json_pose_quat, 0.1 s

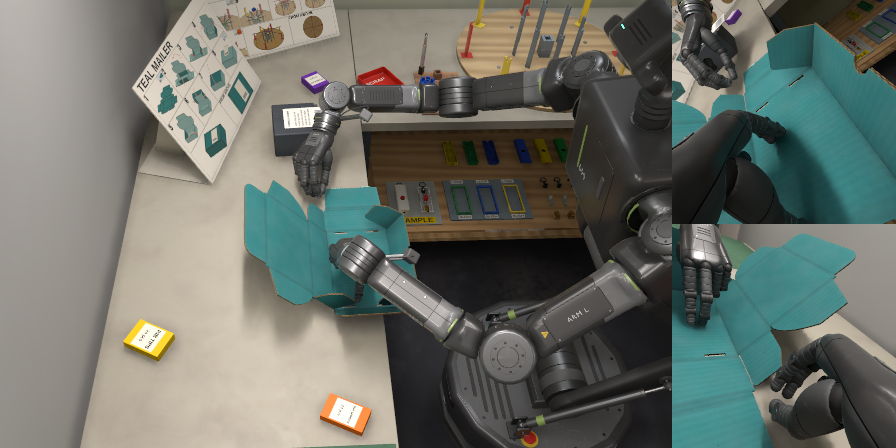R 617 -210 794, -6 44 -90, 62 72 31, 6, tips 16 38 123, 23 59 125, 6 59 124, -10 40 65, -21 39 59. L 551 30 776, 2 -2 -100, -7 100 -2, 96, tips 15 7 123, 24 -104 125, 6 -104 125, -10 -40 66, -21 -39 59. Base. Camera 664 887 1922, -5 -66 -75, -100 5 2
{"right": {"position": [0.617, -0.210, 0.794], "rotation": [0.102, -0.316, -0.921, -0.203], "gripper": 0.006, "thumb": [0.016, 0.038, 0.123], "index": [0.023, 0.059, 0.125], "middle": [0.006, 0.059, 0.124], "ring": [-0.010, 0.040, 0.065], "little": [-0.021, 0.039, 0.059]}, "left": {"position": [0.551, 0.030, 0.776], "rotation": [0.008, -0.033, 0.999, -0.009], "gripper": 0.096, "thumb": [0.015, 0.007, 0.123], "index": [0.024, -0.104, 0.125], "middle": [0.006, -0.104, 0.125], "ring": [-0.010, -0.040, 0.066], "little": [-0.021, -0.039, 0.059]}, "base": [0.000, 0.000, 0.000]}

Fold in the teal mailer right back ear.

{"right": {"position": [0.647, -0.197, 0.787], "rotation": [0.108, -0.294, -0.926, -0.213], "gripper": 0.004, "thumb": [0.015, 0.033, 0.125], "index": [0.024, 0.061, 0.126], "middle": [0.006, 0.061, 0.125], "ring": [-0.010, 0.040, 0.066], "little": [-0.020, 0.039, 0.059]}, "left": {"position": [0.550, 0.030, 0.775], "rotation": [0.008, -0.034, 0.999, -0.011], "thumb": [0.016, 0.006, 0.123], "index": [0.024, -0.103, 0.125], "middle": [0.007, -0.104, 0.125], "little": [-0.020, -0.039, 0.060]}}
